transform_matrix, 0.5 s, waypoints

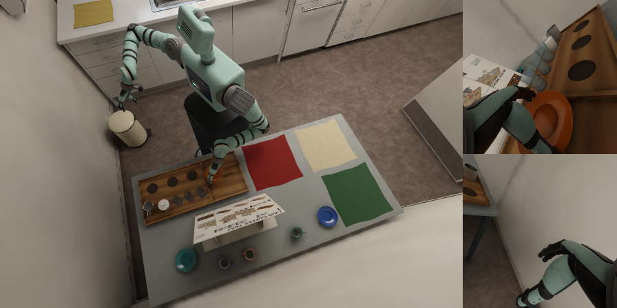R 398 -294 1061, 0 1 -100, 100 0 0, 72, tips 13 -3 105, 18 81 105, 3 82 106. L 273 302 894, 4 2 -100, -90 -43 -5, 81, tips 14 21 98, 18 -96 100, 4 -92 104. Base. Camera 431 667 2066, -25 -31 -92, -75 66 -2
right matrix: 0.002 1.000 0.003 0.398 1.000 -0.002 0.007 -0.294 0.007 0.003 -1.000 1.061; gripper: 0.072; thumb: 0.013 -0.003 0.105; index: 0.018 0.081 0.105; middle: 0.003 0.082 0.106
left matrix: 0.431 -0.902 0.042 0.273 -0.902 -0.430 0.021 0.302 -0.001 -0.047 -0.999 0.894; gripper: 0.081; thumb: 0.014 0.021 0.098; index: 0.018 -0.096 0.100; middle: 0.004 -0.092 0.104
base: 0.000 0.000 0.000

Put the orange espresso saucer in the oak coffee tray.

right matrix: 0.001 1.000 -0.005 0.398 1.000 -0.001 -0.001 -0.293 -0.001 -0.005 -1.000 1.061
left matrix: 0.426 -0.904 0.043 0.319 -0.905 -0.426 0.018 0.244 0.002 -0.046 -0.999 0.894; thumb: 0.012 0.018 0.098; index: 0.017 -0.082 0.104; middle: 0.003 -0.084 0.105
base: 0.001 0.000 0.000
